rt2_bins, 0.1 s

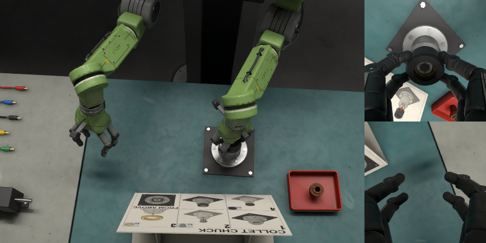R 525 -275 1024, 34 -6 -94, -24 -97 -3, 60, tips 19 -38 146, 18 38 147, -18 38 146, -18 -38 147. L 427 106 975, 0 0 -100, -74 68 0, 38, tips 19 27 145, 18 -28 146, -18 -28 146, -18 27 146. Base. Camera 858 82 2175, -36 -10 -93, -19 98 -3

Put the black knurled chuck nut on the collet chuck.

0 128 128 128 128 128 128 131 128 128 128 128 128 128 128 128 128 128 128 128 128 128 128 128 128 86 208 128 128 128 129 128 128 129 128 128 129 128 128 128 128 128
